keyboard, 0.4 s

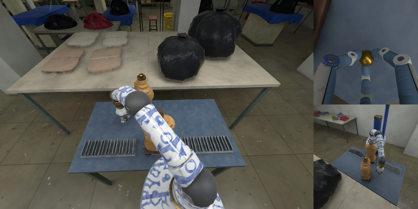R -236 747 514, 2 100 1, -88 2 -48, 22, tips 0 -16 146, 17 10 146, -18 10 146. Base. Head -7 49. Camera 808, 0 75 66, 100 0 0

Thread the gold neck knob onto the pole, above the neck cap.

> d36 r98 s31 i1 q8 l5 x15 thumb 0 4 -1 index -4 -2 -2 middle 5 -3 -3
